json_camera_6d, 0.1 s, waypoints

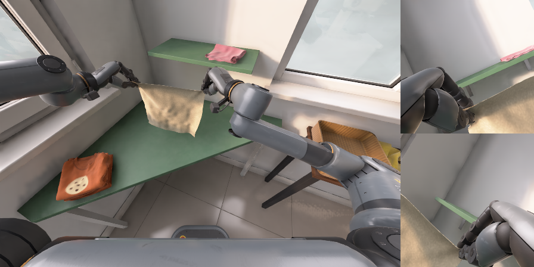R 18 -169 499, -39 5 92, -21 -98 -4, 0, tips 15 39 124, 23 47 124, 6 50 126, -13 47 121. L -250 -195 514, 46 10 88, -22 98 1, 0, tips 15 -42 123, 24 -50 125, 6 -49 125, -13 -48 121. Base. Head 0 50. Camera 1396, 0 -64 -77
{"right": {"position": [0.018, -0.169, 0.499], "rotation": [-0.895, 0.211, -0.392, -0.214, -0.976, -0.038], "gripper": 0.000, "thumb": [0.015, 0.039, 0.124], "index": [0.023, 0.047, 0.124], "middle": [0.006, 0.050, 0.126], "ring": [-0.013, 0.047, 0.121]}, "left": {"position": [-0.250, -0.195, 0.514], "rotation": [0.859, 0.196, -0.472, -0.220, 0.976, 0.005], "gripper": 0.000, "thumb": [0.015, -0.042, 0.123], "index": [0.024, -0.050, 0.125], "middle": [0.006, -0.049, 0.125], "ring": [-0.013, -0.048, 0.121]}, "base": [0.000, 0.000, 0.000], "head": [0.001, 0.881]}

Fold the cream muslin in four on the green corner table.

{"right": {"position": [0.017, -0.163, 0.497], "rotation": [-0.919, 0.156, -0.362, -0.151, -0.988, -0.041], "gripper": 0.000, "thumb": [0.020, 0.068, 0.110], "index": [0.023, 0.032, 0.117], "middle": [0.006, 0.038, 0.120], "ring": [-0.013, 0.048, 0.121]}, "left": {"position": [-0.250, -0.199, 0.518], "rotation": [0.845, 0.243, -0.477, -0.268, 0.963, 0.015], "gripper": 0.000, "thumb": [0.020, -0.070, 0.110], "index": [0.022, -0.032, 0.116], "middle": [0.006, -0.039, 0.120], "ring": [-0.013, -0.048, 0.121]}, "base": [0.000, 0.000, 0.000], "head": [0.007, 0.879]}
